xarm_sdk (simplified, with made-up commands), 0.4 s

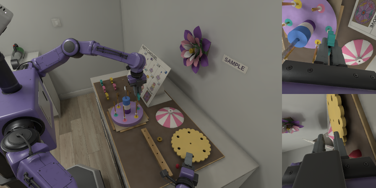R 643 -440 69, 73 66 -18, -13 -12 -98, 24. L 592 -16 168, 0 0 -100, 100 -8 0, 11. Camera 280 -686 755, 35 70 -63, 89 -45 -1
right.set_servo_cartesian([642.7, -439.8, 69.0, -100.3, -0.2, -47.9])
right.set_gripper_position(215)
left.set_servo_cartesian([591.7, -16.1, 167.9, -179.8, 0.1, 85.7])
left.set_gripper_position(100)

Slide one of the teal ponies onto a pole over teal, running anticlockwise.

right.set_servo_cartesian([642.8, -439.8, 68.9, -100.3, -0.2, -47.9])
left.set_servo_cartesian([591.2, -18.3, 112.5, -179.8, 0.1, 85.7])
left.set_gripper_position(0)
